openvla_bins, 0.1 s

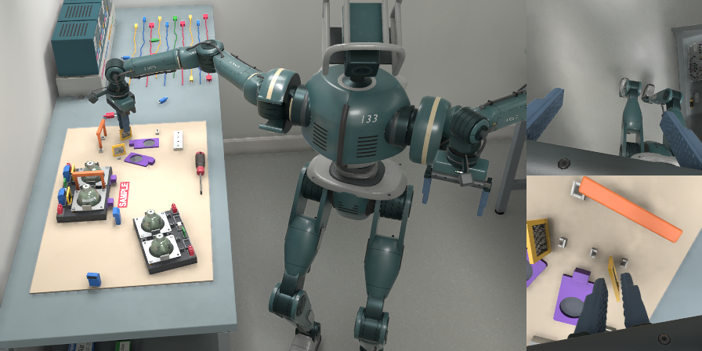R -454 -160 2303, 1 79 62, -61 -48 63, 17. L 423 62 1568, 1 79 61, -93 -22 29, 110. Base. Camera 1339, -1 -79 -61

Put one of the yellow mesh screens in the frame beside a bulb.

128 130 129 128 128 128 39 128 128 128 128 128 128 255 128 128 128
